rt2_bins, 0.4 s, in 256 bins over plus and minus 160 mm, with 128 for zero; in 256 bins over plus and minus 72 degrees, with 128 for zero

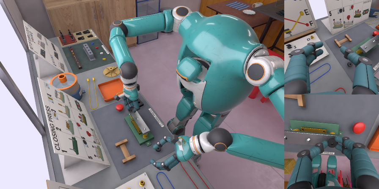R 423 -59 99, -1 0 -100, 12 -99 0, 17, tips 0 -18 145, 12 16 147, -12 16 147. L 473 234 161, 66 -48 -58, -58 -81 1, 44, tips 0 31 145, 12 -30 146, -12 -30 147. Base. Camera 672 495 809, -34 -61 -71, -87 49 -1

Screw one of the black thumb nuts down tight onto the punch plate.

0 128 128 128 128 128 167 201 128 121 129 128 134 129 128 133 129 128 128 128 128 128 128 165 128 128 128 128 128 128 128 128 128 128 128 128
